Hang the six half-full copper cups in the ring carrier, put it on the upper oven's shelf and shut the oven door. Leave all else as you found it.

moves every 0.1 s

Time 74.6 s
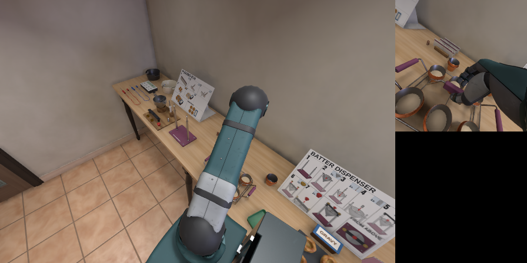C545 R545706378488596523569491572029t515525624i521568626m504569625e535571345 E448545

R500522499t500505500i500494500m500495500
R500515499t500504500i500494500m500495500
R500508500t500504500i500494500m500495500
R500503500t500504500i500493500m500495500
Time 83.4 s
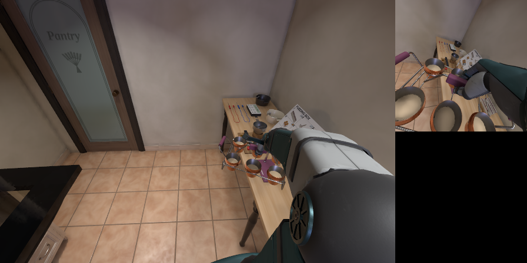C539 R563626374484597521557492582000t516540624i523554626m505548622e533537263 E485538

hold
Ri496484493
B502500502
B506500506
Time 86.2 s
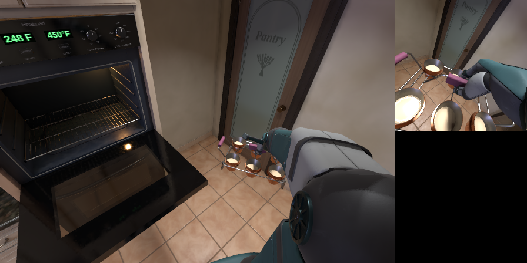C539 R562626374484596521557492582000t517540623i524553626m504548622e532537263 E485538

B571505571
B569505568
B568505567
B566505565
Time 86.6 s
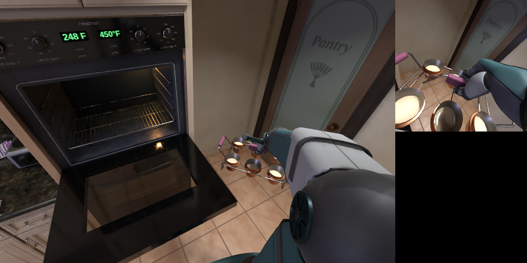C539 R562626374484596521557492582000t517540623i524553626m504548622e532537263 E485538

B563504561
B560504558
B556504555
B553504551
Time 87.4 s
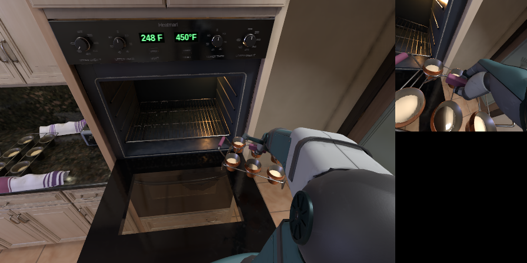C539 R562626374484597521557492582000t517540623i524553626m504548622e533537263 E485538

R500496498t505515494i496484492 B533501528
B528501524
B523501519
R500496498 B518501514
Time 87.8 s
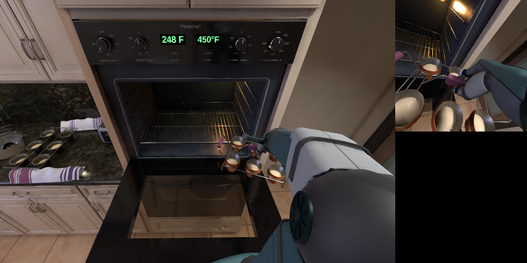C539 R563626374484597521557492582000t517539623i526551625m504548622e533537263 E485538

B514500510
B509500506
hold
hold
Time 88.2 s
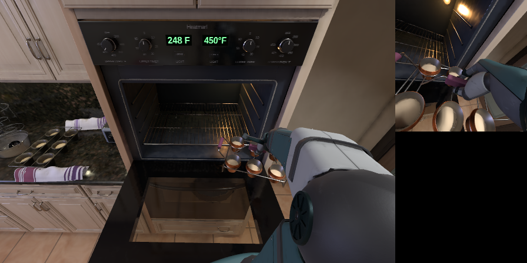C539 R563626374484597521557492582000t517539623i526551624m504548622e533537263 E485538

hold
R500497499
hold
hold
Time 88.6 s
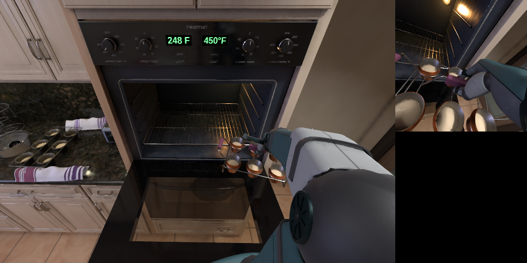C539 R563626374484597521557492582000t517539623i526551624m504548622e533537263 E485538

hold
hold
R500497499
hold
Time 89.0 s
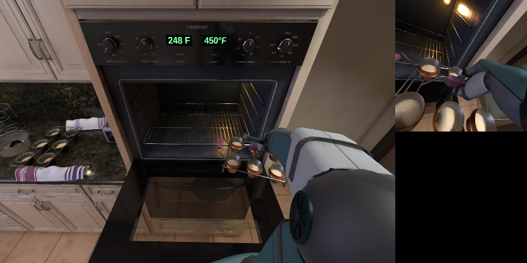C539 R563626374484597521557492582000t517539623i526551624m504548622e533537263 E485538

hold
hold
hold
hold
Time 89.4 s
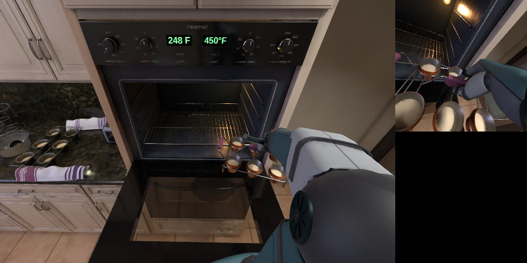C539 R563626374484597521557492582000t517539623i526551624m504548622e533537263 E485538

R493496497500498500500
R485496495500497500500
R474496492501494500500
R463496492501491500500t506517494
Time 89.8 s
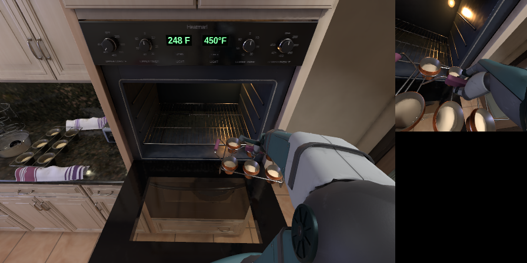C539 R557626372484597520553491584000t517539623i526551624m504548622e532538260 E485538

R456496497500489501500
R452496504500487501500
R452496514500487501500
R455496522500488501500
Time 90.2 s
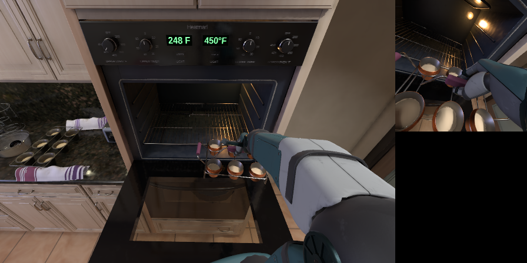C539 R538625374480597517537491592000t517539624i526551624m504548622e534538259 E485538

R460497531500490501500
R466497538501492501500
R473497541501494501500
R478498543501495501500
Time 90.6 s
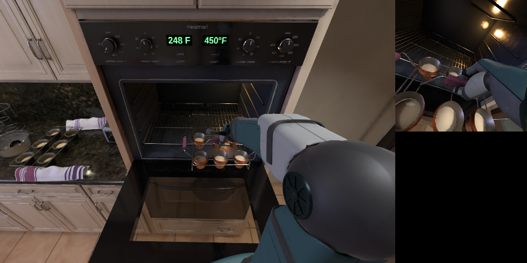C539 R524625389478597514526491596000t517539624i526551624m504548622e535537274 E485538

R484499544
R488499544501498501500
R493499544
R496499544
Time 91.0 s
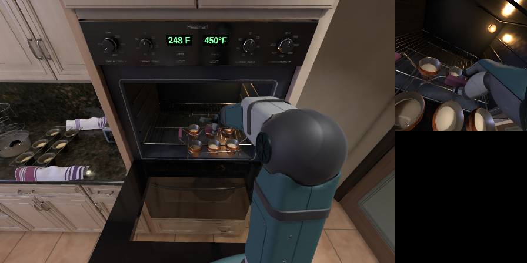C539 R519626408478597514522492597000t517539624i526551624m504548622e533540293 E485538

R497500543
R498500542
R499500541
R499500540
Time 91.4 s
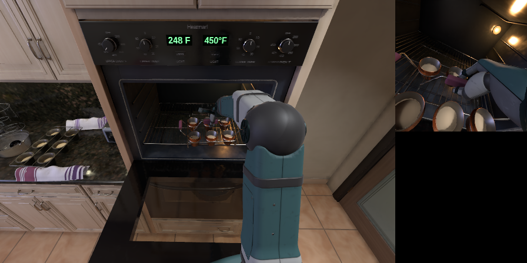C539 R518628427478597513522492597000t517539624i526551624m504548622e532547309 E485538

R499500538
R499500537
R501499536501501500500
R501499535
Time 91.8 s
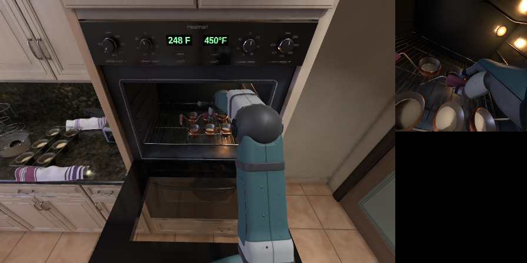C539 R517630443478597513523492597000t517539624i526551624m504548622e531556323 E485538

R500500534
R499501531
R499504523
R500508515
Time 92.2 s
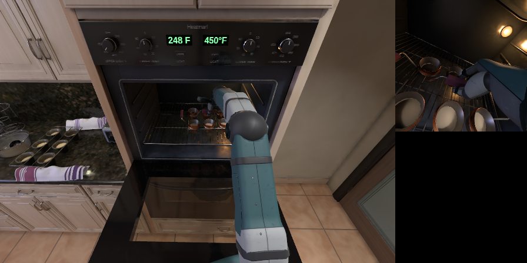C539 R517632457478597514523492597000t517540624i526551624m504548622e531567334 E485538

R500509506
R500509500
R500507498
R499507499500500500500t505513495i494490495
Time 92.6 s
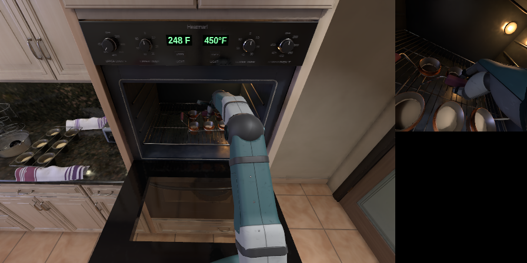C539 R517638459478596514523491597000t517540624i526551624m504548622e531570336 E485538

R500503499t502504499i498497499m500499500
Rt500499500i501501500m500501500
R501498499t500496500i502503500m500503500
R501499499t500495500i502504499m500505500
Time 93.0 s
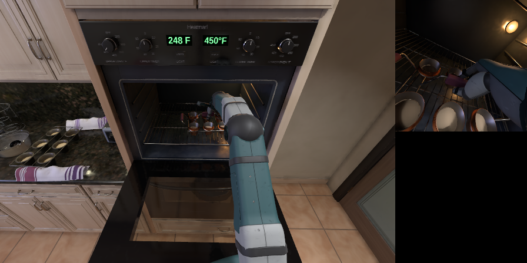C539 R517639459478596514523491597000t517537624i526554625m504550623e531571337 E485538

Rt499483500i502518500m500515501
Rt499485500i499519500m500522501
Rt499491500i496512501m500518502
Rm500507501
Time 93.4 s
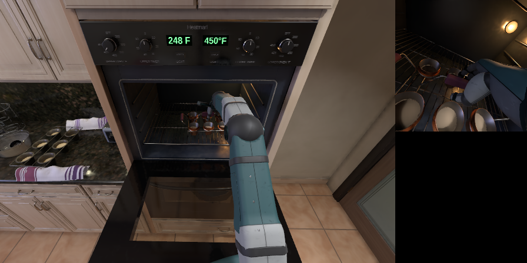C539 R517638459478596514523491597034t516523624i525572625m504571624e531571337 E485538

Ri496500500m500500501
hold
hold
R499500500
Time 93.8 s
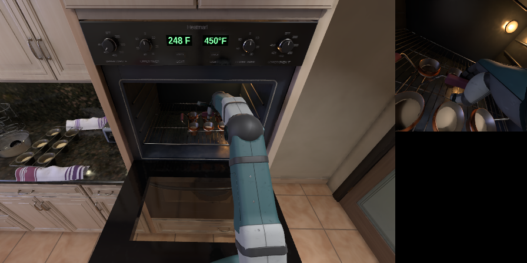C539 R517639459478596514523491597034t516522624i521572625m504571625e531571337 E485538

hold
hold
hold
hold
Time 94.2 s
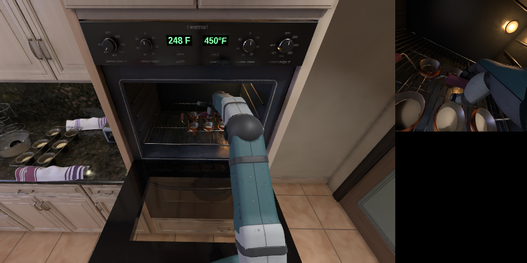C539 R517639459477596514523491597034t516523624i521572625m504571625e531571337 E485538

hold
hold
hold
R501500500
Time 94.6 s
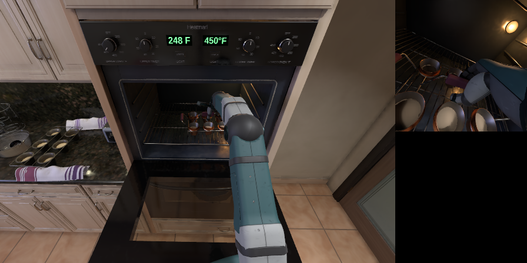C539 R517639459477596514523491597034t516523624i521572625m504571625e531571337 E485538

hold
hold
hold
R501491499504500500500
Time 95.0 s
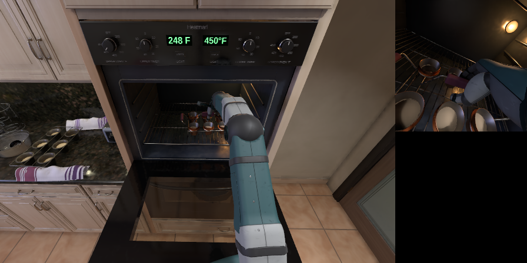C539 R517639459478596514523491597034t516523624i521572625m504571625e531571337 E485538

R501482498509500501500
R501475497513500501500
R500472494514500501500
R501477482513500501500
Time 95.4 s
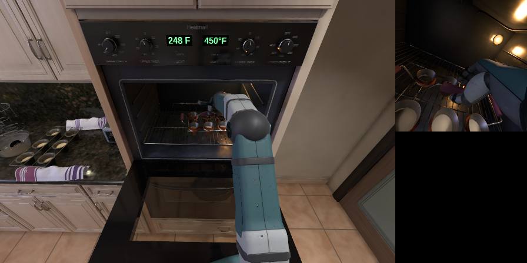C539 R517629458477592531523475594034t516523624i521572625m504571625e531563330 E485538

R502484467512500501500
R503490455509500500500
R500495449507499499500t499504500i500496500m500496500
R494499448505497497500
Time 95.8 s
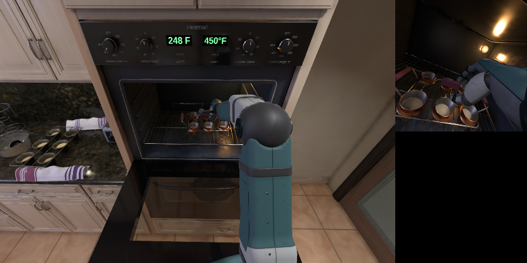C539 R518623441476586545523460589032t515523624i521571625m504570625e532550314 E485538

R488501450504495495500t500504500i500496500m500496500
R481502452504492493500t500504500i500496500m500496500
R474502455504490491500i500496500m500496500
R467504459503488489500t500503500i500496500m500496500
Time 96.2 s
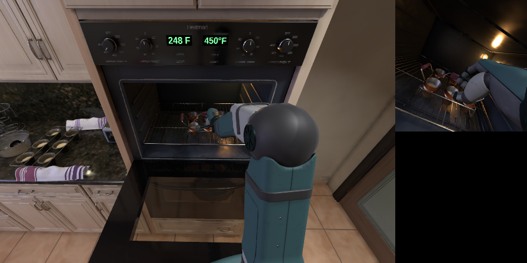C539 R511624420480585549509452587022t515528624i521565625m504565625e531542298 E485538

R462505463503486488500t500504500i500496500m500496500
R459505465503485487500i500496500m500496500
R457505466504484487500t500504500i500496500m500496500
R457505465505483487500t500504500i500496500m500496500
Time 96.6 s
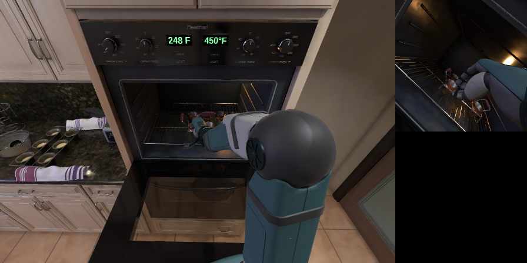C539 R495625404485585551481447583013t515533624i521560625m504560625e529540289 E485538

R457505465505483487500t500504500i500496500m500496500
R456505465505483487500t500504500i500496500m500495500
R456506465506483488500t500504500i500496500m500495500
R457506465507482488500t500504500i500495500m500495500
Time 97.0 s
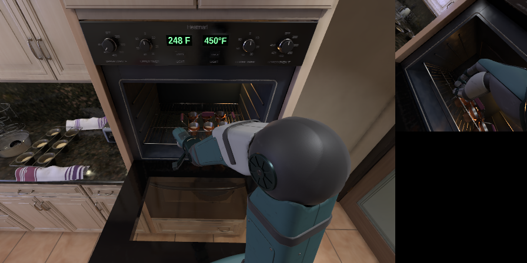C539 R478628389488582555451447569003t515537624i521555625m504554625e528538283 E485538

R458505466507483489500t500504500i500495500
R464504470506485491500t500504500
R471504476505488493500t500501500
R479503484503492495500t500508497i499494498m500497499
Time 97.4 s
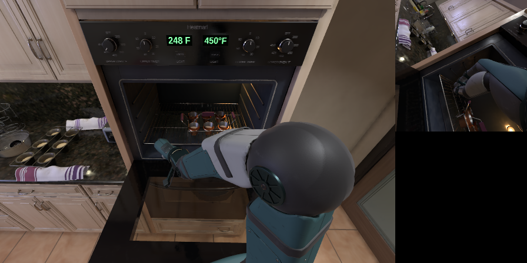C539 R464629377488578561431449551000t515540625i521552626m504551625e527538281 E485538

R487502491501495497500t501515494i499489496m500495498
Rt502515494i499489496m500495498
R497500498t501506498i499495498m500498499
Rt501502500i499498499m500501500
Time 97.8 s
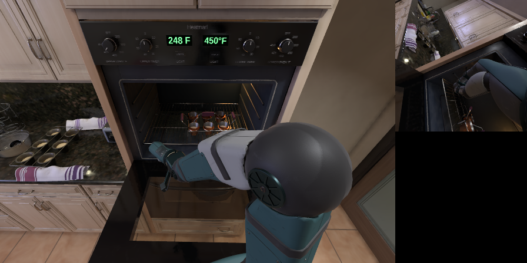C539 R461630375487578561427451548000t515543624i522550626m504549625e527538281 E485538

Rt500501499i499499499
Ri500498499
Rm500499500
B497500499
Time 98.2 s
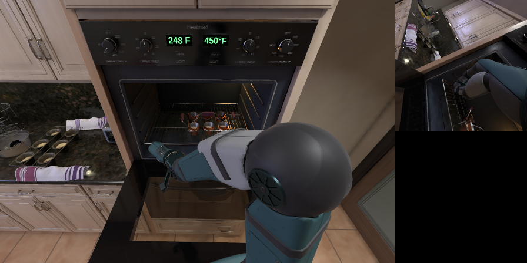C539 R461630375487578561427451548000t515541623i522551625m504550625e526538281 E485538

B488500499
B476500500
B464500500
B454500500
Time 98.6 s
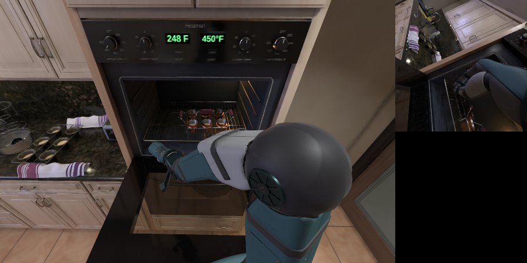C539 R461630374487578561427451548000t515541623i522551625m504549625e527538280 E485538

B446500499
Rt501503500i499497499 B440500499
B437500499
B437500500
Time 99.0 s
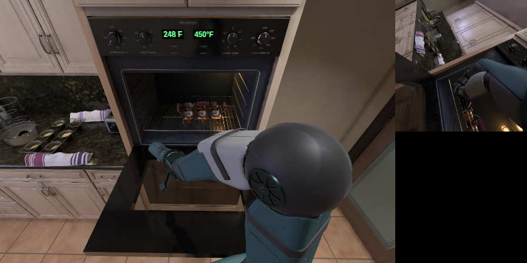C539 R461630375487578561427451548000t515541624i521551625m504549625e526538281 E485538

B439500500
B445500499
B453500499
B462500500
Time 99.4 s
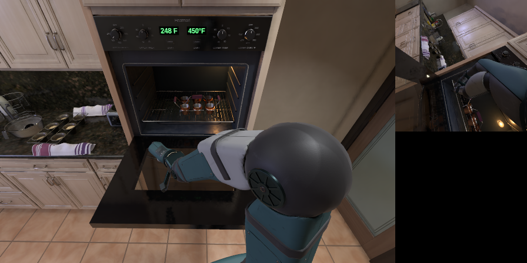C539 R461629375487578561427450548000t515541624i521551625m504549625e526538281 E485538

B474500500
B487500500
hold
hold
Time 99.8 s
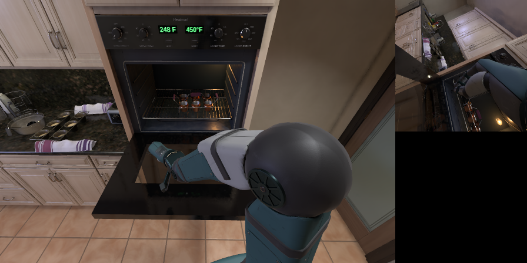C539 R461630375487578561427450548000t515541624i521551625m504549625e526538281 E485538

hold
hold
hold
Ri500498499
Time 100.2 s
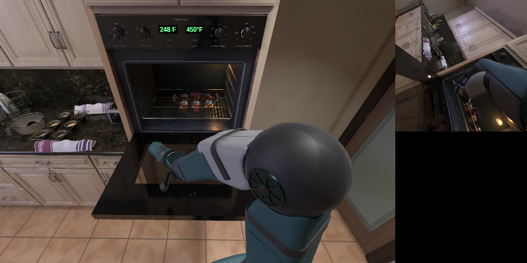C539 R461630375487578561427450548000t515541624i521551625m504549625e526538281 E485538

hold
hold
R499499500
R493496505500499500500
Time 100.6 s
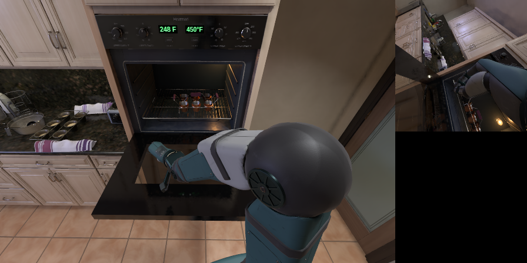C539 R461630375487578561427451548000t515542624i521552625m504549625e526538281 E485538

R484494510501498499500
R470497509504494495500
R458502504506489492500i500497499
R452511494509486490500
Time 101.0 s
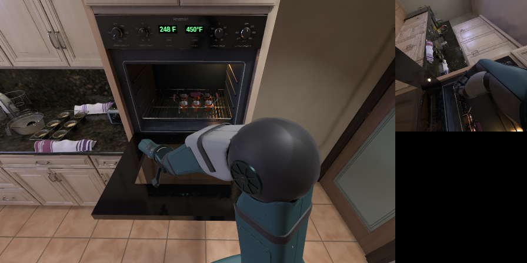C539 R449628378487576564420454538000t515542624i521552625m504549625e521540286 E485538

R452518483511484488500
R455524475512483487500
R458527471513483488500
R462529467513483489500
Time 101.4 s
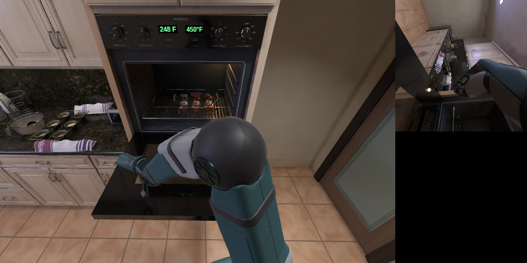C539 R430638370483566573406466509000t515542624i522551625m504549625e510544292 E485538

R467531463514483489500
R473533459514483489500
R478533457514484490500
R484534456514484491500
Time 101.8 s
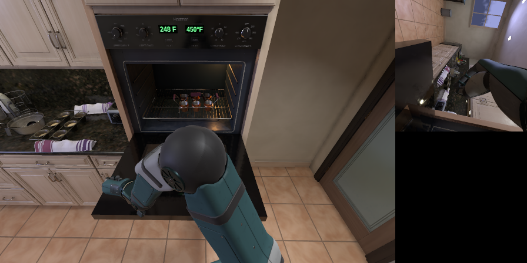C539 R417651354474553580403483480000t515542624i522551625m504549625e497550294 E485538

R489534455514484492500
R493534454514485492500
R497535455514485493500i499497499
R499538457513486494500
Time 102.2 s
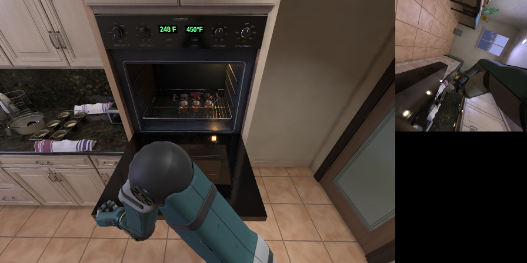C539 R414666335461539583410502457000t515542624i522551625m504549625e485557293 E485538

R500542462512487495500
R503547470511490495500i500497499
R504550480510492496500
R506552494507496497500
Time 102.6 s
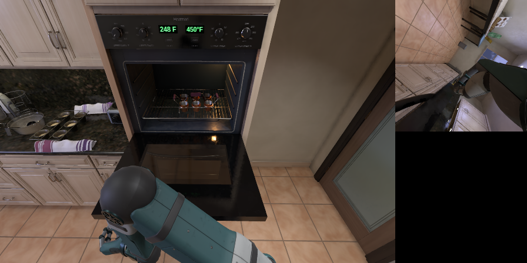C539 R414686322450528582418517445000t515542624i521551625m504549625e469574294 E485538

R507550508503501499500
R506536521501504500500
R504521530500506500500
R502508532500507500500
